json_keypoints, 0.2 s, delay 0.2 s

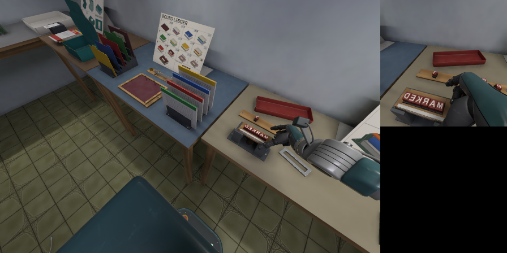R 519 -6 101, -2 58 -81, 100 -3 -5, 72, tips 15 -12 123, 15 106 124, 6 44 74, -10 40 66, -21 39 60. Base. Camera 110 43 561, 46 38 -81, 63 -77 0
{"arm": {"points": [521.9, -75.7, 198.6, 473.3, -4.4, 103.3, 565.1, -7.5, 98.6], "thumb": [15.1, -12.1, 123.0], "index": [15.2, 105.7, 123.6], "middle": [6.4, 43.9, 74.0], "ring": [-9.7, 40.3, 65.6], "little": [-21.4, 39.1, 59.5]}, "base": [0.0, 0.0, 0.000]}

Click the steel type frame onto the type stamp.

{"arm": {"points": [525.2, -86.9, 240.1, 486.8, -20.4, 140.5, 561.2, -25.8, 136.3], "thumb": [15.1, 0.0, 124.1], "index": [15.2, 87.8, 121.9], "middle": [6.5, 44.0, 74.1], "ring": [-9.7, 40.3, 65.8], "little": [-20.9, 38.7, 59.1]}}
